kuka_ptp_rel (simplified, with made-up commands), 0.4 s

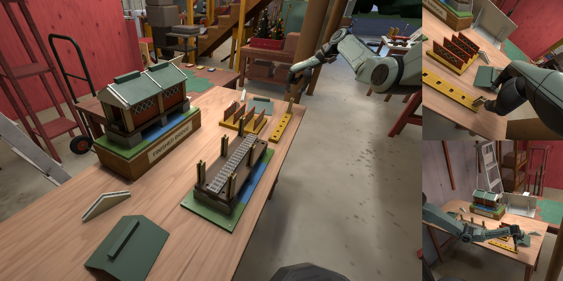R joints 13 39 63 32 -84 -61, 755 -37 143, 0 0 -100, 65 76 0, 15, tips 19 32 148, 21 80 150, 8 52 89, -13 48 80. Torso joints 738. Base. Camera -82 532 508, 79 -15 -59, -17 -98 2

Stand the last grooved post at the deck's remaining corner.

PTP_REL {A1 -0.04, A2 -0.25, A3 -1.09, A4 0.05, A5 1.14, A6 -0.69}
GRIP(15.4)
